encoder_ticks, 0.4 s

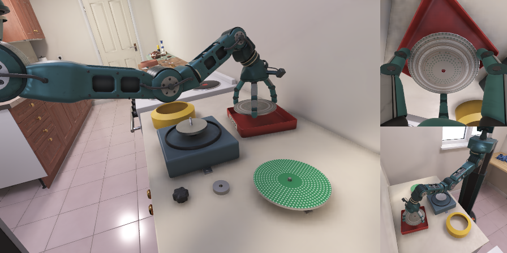R joints 13 65 48 -11 -75 -165, 705 -169 969, 0 0 -100, -87 49 0, 143, tips 0 -81 153, 69 40 153, -68 39 153. Torso joints 607. Base. Camera 82 -537 1263, 57 69 -45, 71 -69 -15
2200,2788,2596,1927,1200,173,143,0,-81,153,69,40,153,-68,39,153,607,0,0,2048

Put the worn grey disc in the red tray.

2203,2784,2563,1927,1236,178,128,0,-68,156,49,29,157,-48,26,157,607,0,0,2048
